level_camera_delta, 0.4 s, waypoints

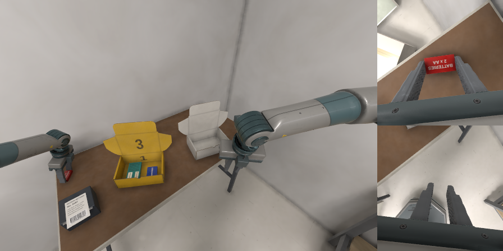R 167 476 346, 4 97 26, 99 0 -13, 28. L -650 685 454, -30 95 -6, -18 0 98, 61. Base. Camera 704, 0 61 79, 100 0 0

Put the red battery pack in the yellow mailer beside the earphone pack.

R500500500500500500500 L509471497500505500496 B500500500
